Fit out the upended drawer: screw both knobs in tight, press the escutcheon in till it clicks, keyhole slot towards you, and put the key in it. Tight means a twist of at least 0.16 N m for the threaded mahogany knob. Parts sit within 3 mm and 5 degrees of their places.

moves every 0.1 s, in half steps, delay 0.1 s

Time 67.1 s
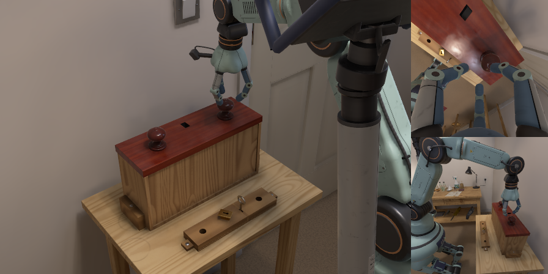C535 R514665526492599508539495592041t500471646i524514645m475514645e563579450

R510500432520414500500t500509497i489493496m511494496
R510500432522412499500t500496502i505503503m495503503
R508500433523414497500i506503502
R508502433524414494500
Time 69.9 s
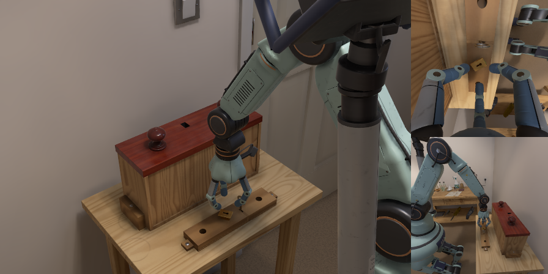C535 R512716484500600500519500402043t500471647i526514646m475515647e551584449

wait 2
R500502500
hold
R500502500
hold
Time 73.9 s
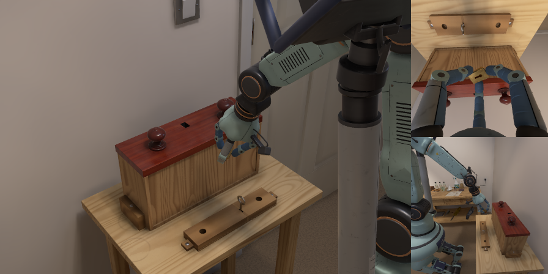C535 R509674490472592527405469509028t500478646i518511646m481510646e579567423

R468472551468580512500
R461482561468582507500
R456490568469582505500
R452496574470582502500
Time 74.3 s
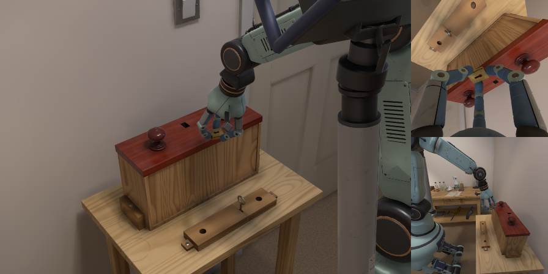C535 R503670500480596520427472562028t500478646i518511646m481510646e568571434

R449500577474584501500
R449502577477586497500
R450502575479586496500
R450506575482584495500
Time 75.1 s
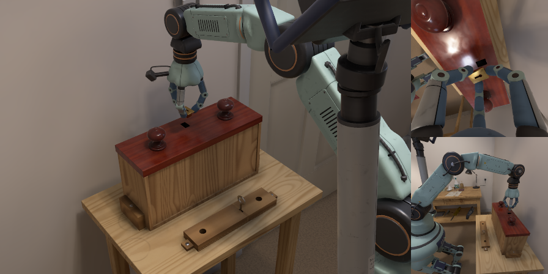C535 R484674528499600500532500595028t500478646i518511646m481510646e542601464

hold
R500498500
hold
Rt500507498i496497498m508493496
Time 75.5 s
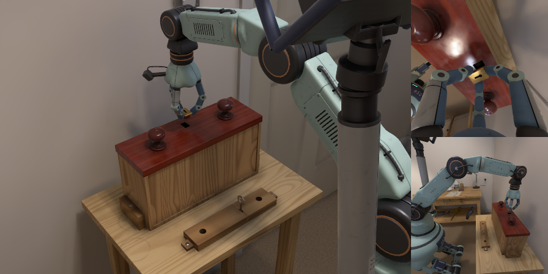C535 R484675529500600500538500593028t500478646i518511646m481510646e542602464

R501504502495500502500
R501508502490500502500
R499512503488498503500
R499512503486498504500
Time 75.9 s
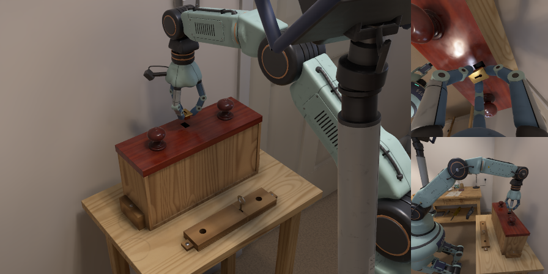C535 R484677529498600493537507593028t500478646i519511646m481510646e541604467

R499510503486498504500
R501512502488498503500
R501512502488498503500
R501512502488498503500
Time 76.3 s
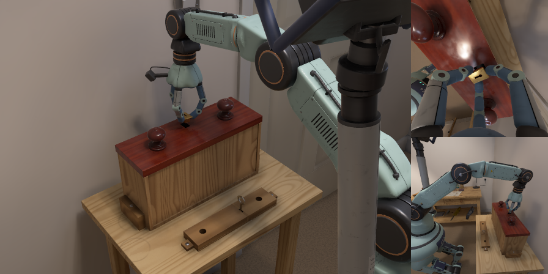C535 R484679529496599484536517592028t500478646i519511646m481510646e541610471

R499512503492500501500t500506497i498498499m507494496
R501512502496500500500t500505498i500499500m506495497
R500510500
R500506500i498499499
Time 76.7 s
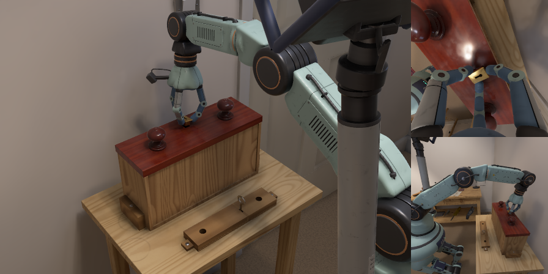C535 R484681529496598481535520591028t500478646i520511647m481511646e540613473

R500504504
R501502506
R502500504508500499500
R500500500515500495500
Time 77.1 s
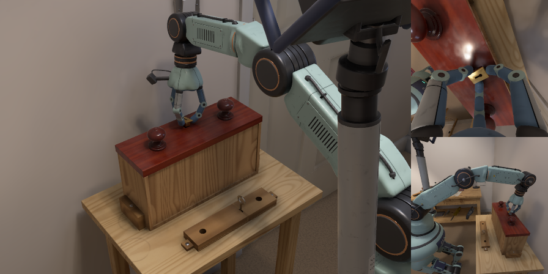C535 R484682530496598483536518592028t500477646i519511646m481510646e540613473

R498502496519500494500m506495497
R498504496519500494500t500505498m505495497
R500506496517500495500
R499506494515500495500i499499500m505496498
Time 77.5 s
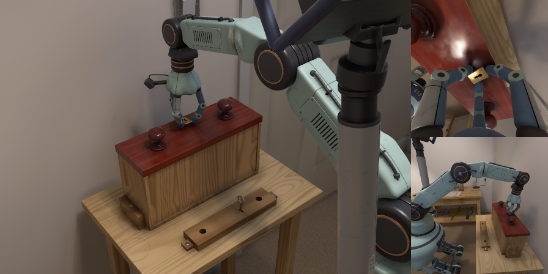C535 R484683529501600497536502593028t500477646i519511646m481509646e540606467

R498504496510500498500
hold
R500500500
Rt500506498i498498499m506495497
Rt500505498m505496498
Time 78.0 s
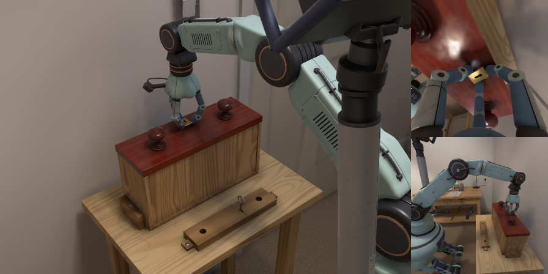C535 R484683529502600500536499593028t500477646i519511646m481510646e540604465

Rt500502500i499500500m502499500
Rt500499500i501501500m499500500
Rt500496500i503502500m497501500
hold
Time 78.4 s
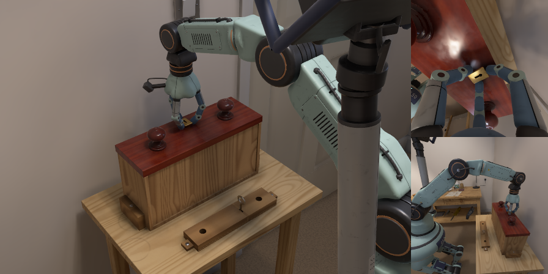C535 R484683529502600500536499593031t500476646i520512646m479511647e540604465

hold
hold
R500498500
R500496500
R503492497501500502500i501500500m499501500
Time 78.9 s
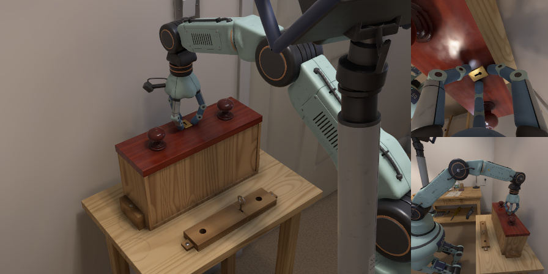C535 R484683529502600500536499593035t500474646i522513646m478512647e540604465

R505488496499500503500t500504501i496498501m505498500
R504486498499500503500t500504500i496498500
R502490499t500505500i496498500m505498500
Rt500505500i495497500m505498500
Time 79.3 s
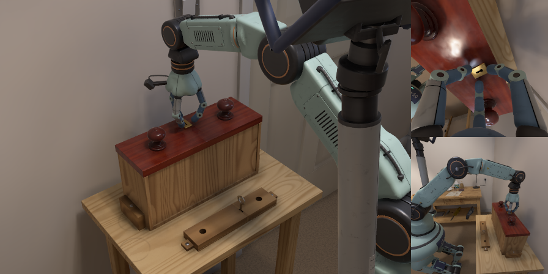C535 R484680529500600500536500593029t500477647i519511647m481510647e542602464

R500498500t500505500m505498500
Rt500505500i496498500m505497500
Rt500505500i495497500m505497500
Rt500505500i495497500m505497500
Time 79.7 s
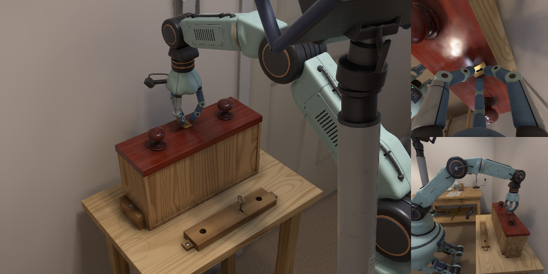C535 R484680529500600500536500593015t500484647i514508647m487507647e542602465

Rt500505500i495497500m505497500
Rt500505500i495497500m505497500
Rt500505500i495497500m505497500
Rt500505500i495497499m505497499
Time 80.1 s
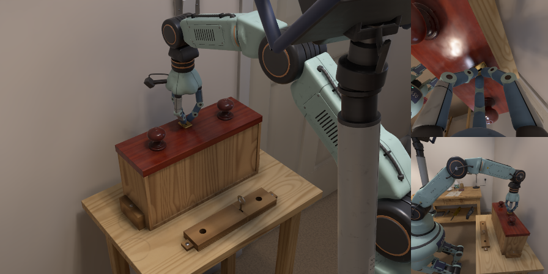C535 R484680529500600500536500593004t500490647i509505647m492504647e542602465

R500502500t500505500i495497499
R500508500t500505498i493496496m508496496
R500514500i493496496
R500516500
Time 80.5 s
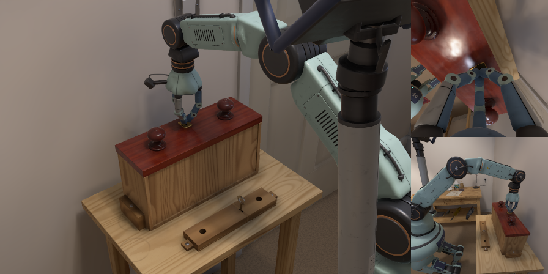C535 R484682529500600500536500593000t500492647i507504647m494504648e542602465

R500518500
R499524498t500512494i485492491m515491491
R499530498t500524484i470483475m530483474
R498532501t500534473i460478457m540477456
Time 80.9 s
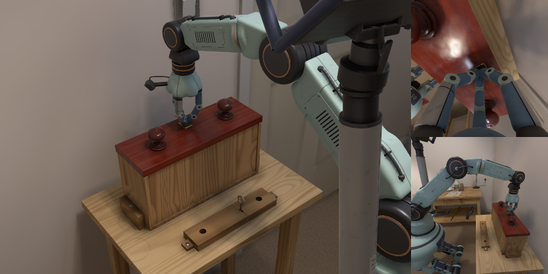C535 R485682529499600501536499593000t500493647i506503647m495503647e542602465

R498536501t500533473i460478456m540477455
Rm539477456
R496536500i461478457
hold
Rm539477457
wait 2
R496510500497496499500
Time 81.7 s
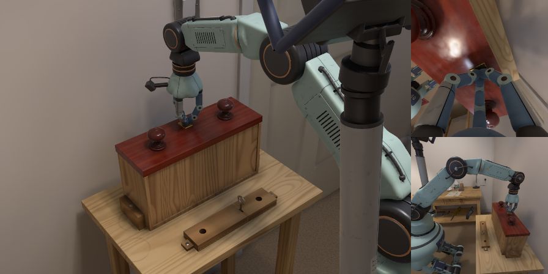C535 R485682529499600501536499593000t500495645i505502646m496503646e542602465

R498482496497492499500t500531475i461478459m539477458
R510448487501488502500t500521484i471484473m529483473
R527426473507484506500t500499496i495498493m504497493
R550446450513484510500t500482501i514509500m485508500
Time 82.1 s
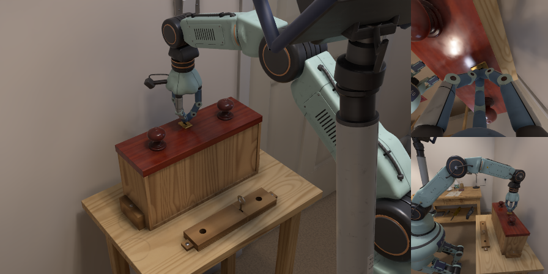C535 R487673526498600502528498596000t500493645i506502645m495503646e546595460

R566482432517486514500t500482502i516511501m483510501
R573498424520486515500i514509503
R577502422519484513500
R578504420520484511500t500498500
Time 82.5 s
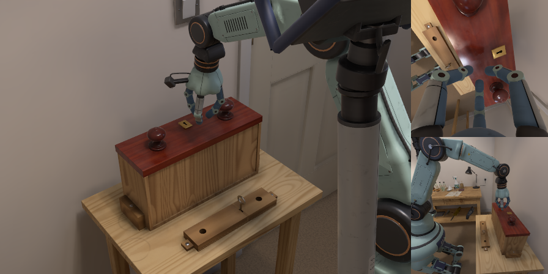C535 R502670511486598516517486598033t500475647i521512647m479512647e564575440

R576510420520486511500
R572526425523486512500
R567544433519484509500
R550562454502482495500
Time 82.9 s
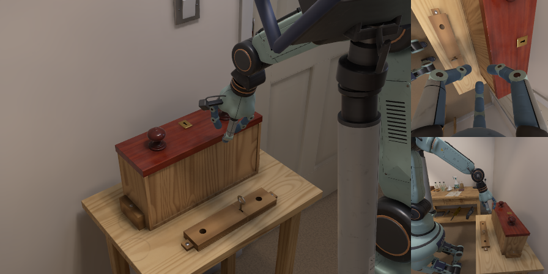C535 R516674496476593529509472596034t500474647i521512647m478513647e580567422

R531578476485482480500
R511594495478484475500
R502602505478486475500
R501604506477488477500
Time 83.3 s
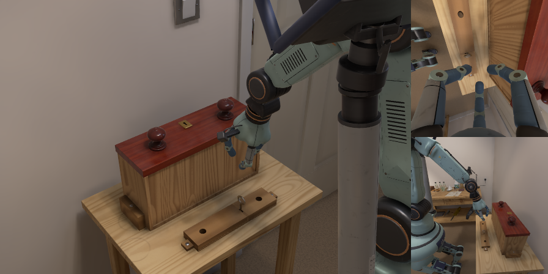C535 R522692492485597518494481598034t500474647i521512647m478513647e569571435

R501600506478490479500
R498582505482494484500
R498560501486498489500
R500532500
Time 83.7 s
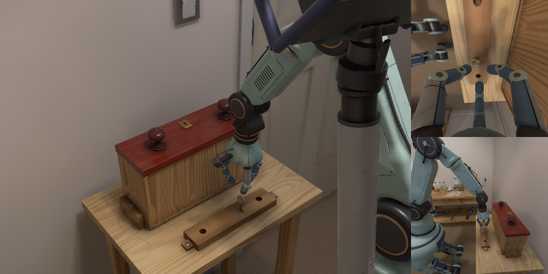C535 R522713492499600501486499599034t500474647i521512647m478513647e557582450

hold
R500500500500500500500
hold
hold
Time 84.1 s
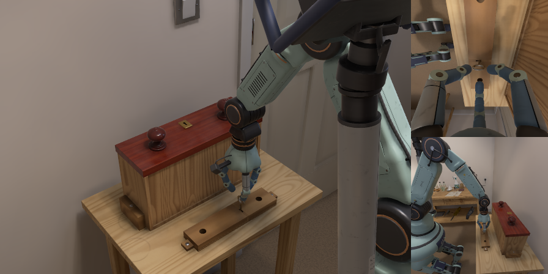C535 R522714492500600500486500599034t500474647i521512647m478513647e556583451

R499518503
R497536503500502500500
R497542503
R498542501t500505500i495497500m504497500
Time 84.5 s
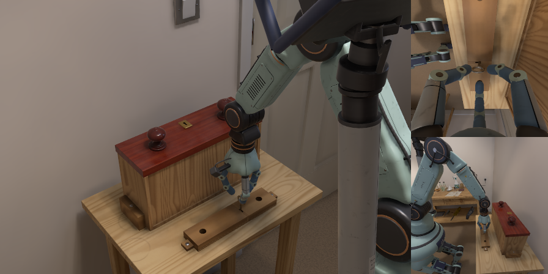C535 R522719493500600500487500599034t500474647i521512647m478513647e553586455

R500534500
R500526500t500505500i495497500m505497500
R500522500t500505500i496497500m505498500
R500518500t500502499i498499499m502499499
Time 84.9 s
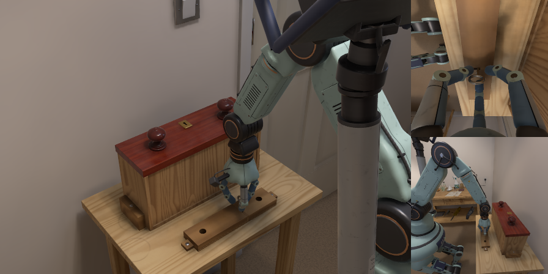C535 R522726493500600500487500599024t500480647i517510647m483510647e551590458

R500510500t500505498i493496497m506497497
Rt500502499i497499499m502499499
R502500499t500504499i495497498m505497498
Rt500506498i493496497m508496497
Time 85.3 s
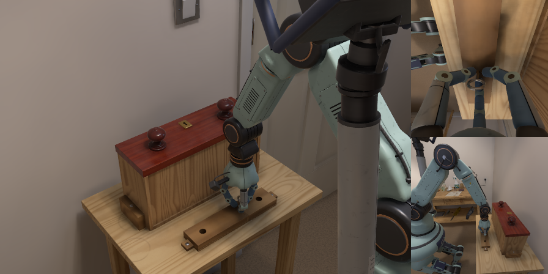C535 R522728493500600500487500599013t500485645i511507645m487507645e550591458

R500500500t500501502i499499502m501499502
Rt500501502i500500503m499500503
Rt500501502i500500503m500500503
Rt500504500i496498500m503498500
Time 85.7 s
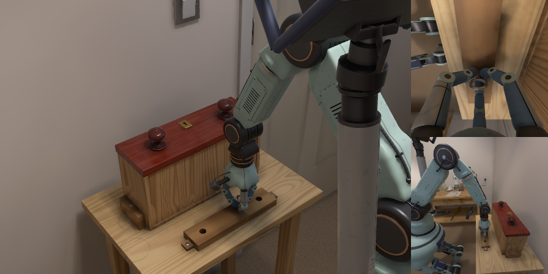C535 R522728493500600500487500599008t500488647i509505647m489506647e550591458

Rt500505500i495497500m505497500
Rt500505500i495497500m505497500
Rt500502499i497498498m503498498
Rt500505497i493496495m507496495
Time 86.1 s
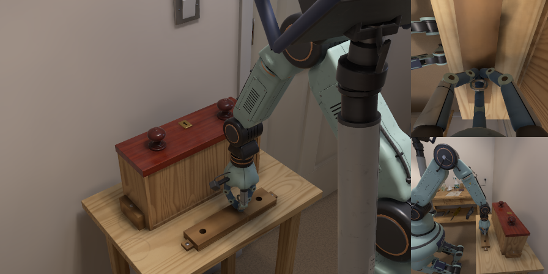C535 R522728493500600500487500599002t500490648i507504648m492505648e550590458

Rt500508495i489494492m511494492
Rt500509495
Rt500508495
hold
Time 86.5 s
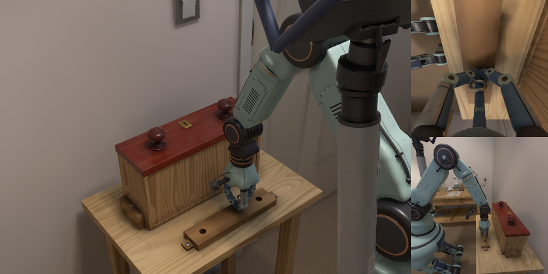C535 R522728493500600500487500599000t500491646i506503646m493505646e550591458

hold
hold
R500482500
R500464500
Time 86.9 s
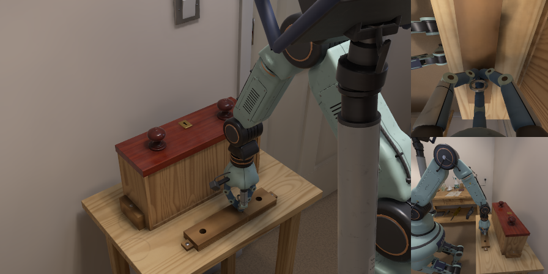C535 R522727493500600500487500599000t500491646i506503646m493505646e551590458

R502452499503500503500
R501440497507500506500
R500422496513500510500
R502406495517500514500
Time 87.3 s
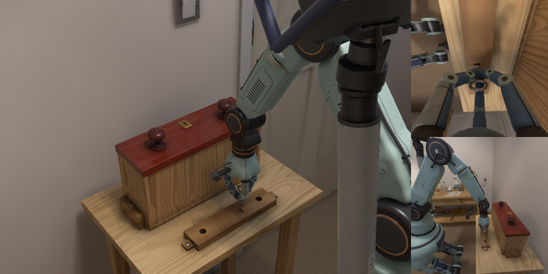C535 R522714493496600505487494599000t500491646i506503646m493505646e558581449

R504398494518500516500i491494494m509493494
R502396495518500516500
R497396497520500515500
R492400501520500515500
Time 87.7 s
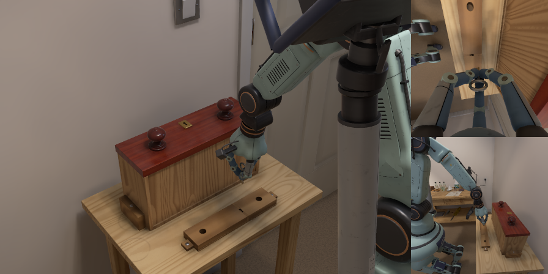C535 R521691492483597520489478597000t500491646i506503646m492504646e572570431

R480406515518500516500
R466416532514500511500
R448436551499500498500
R434458564485500485500
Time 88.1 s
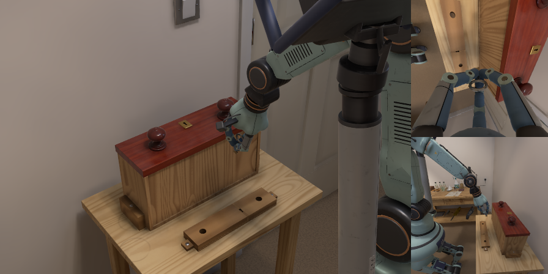C535 R516673497476593529491468594000t500491646i506503646m492504646e577568426

R426478574481500482500
R425492577481500482500
R425498577482500484500
R423498578483500486500
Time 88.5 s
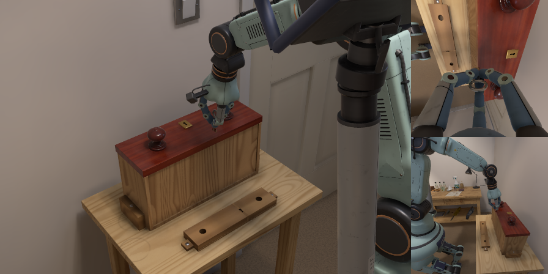C535 R500670512489598515488484598000t500491646i506503646m492504646e559578445

R425500577485500485500
R430504570485500485500
R451516548486500489500
R471524528490500491500
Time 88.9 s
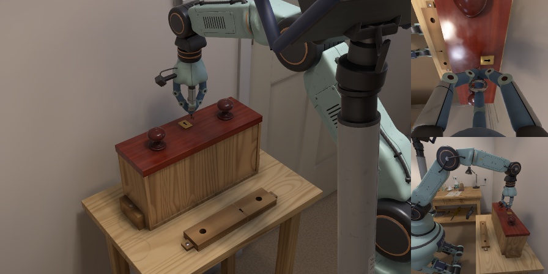C535 R485671528502600500487500599000t500491646i506503646m492504646e542601463

R489516514496500495500
hold
hold
hold
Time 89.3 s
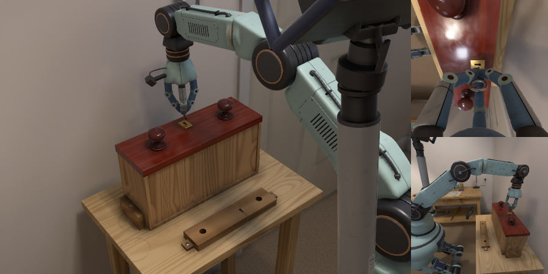C535 R483674530504600498487502599000t500491646i506503646m492504646e539606466

hold
R500502500501500502500
R500504500503500503500
R500504500503502503500
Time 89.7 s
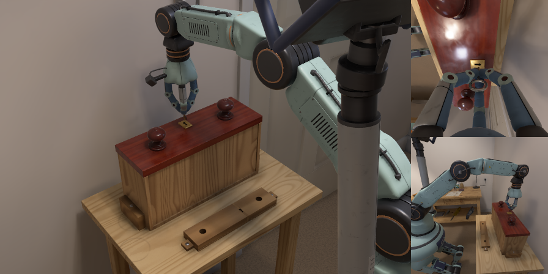C535 R483674530503600499487502599000t500491646i506503646m492504646e540605466

R499506498503502503500
R500506500
R500508500
R500508500
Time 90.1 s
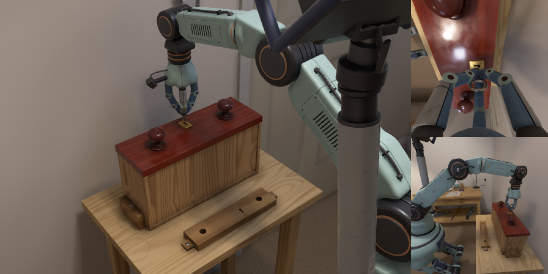C535 R483675530502600501487499599000t500491646i506503646m492504646e540603465

R500506500
R500506500m509492494
R500508500
R500508500
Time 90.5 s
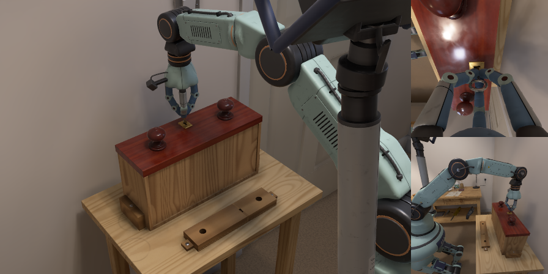C535 R483677530502600501487499599000t500490646i506503646m492503646e540604465

R500506500
R500506500
R500508500
R500510500
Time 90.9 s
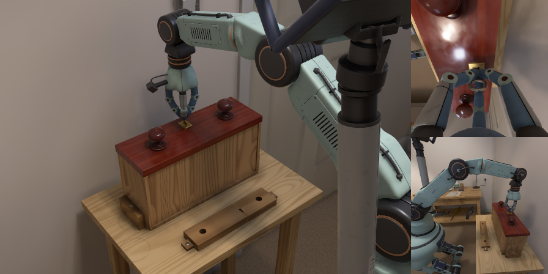C535 R483679530502600501487499599000t500490646i506503646m492503646e540604465

R500508500
R500504500
R500502500
hold
